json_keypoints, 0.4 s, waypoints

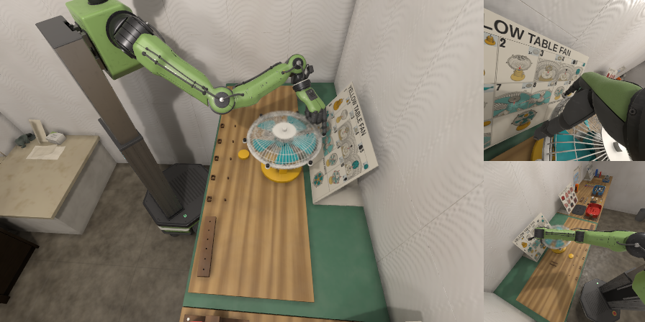R 450 -647 208, -9 -12 -99, -8 -99 12, 69, tips 41 -8 122, 14 108 122, 6 44 74, -10 40 66. Base. Camera -168 -1028 887, 35 50 -79, 76 -64 -7
{"arm": {"points": [460.9, -632.5, 326.5, 453.5, -602.3, 202.3, 446.2, -690.8, 213.5], "thumb": [40.9, -8.4, 122.3], "index": [13.5, 108.4, 122.4], "middle": [6.0, 43.7, 74.4], "ring": [-10.0, 40.4, 65.8]}, "base": [0.0, 0.0, 0.000]}

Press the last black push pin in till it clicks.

{"arm": {"points": [466.7, -632.1, 322.2, 458.1, -600.6, 198.7, 452.0, -687.6, 208.1], "thumb": [40.8, -8.4, 122.4], "index": [14.7, 105.7, 123.2], "ring": [-10.0, 40.4, 65.9]}}
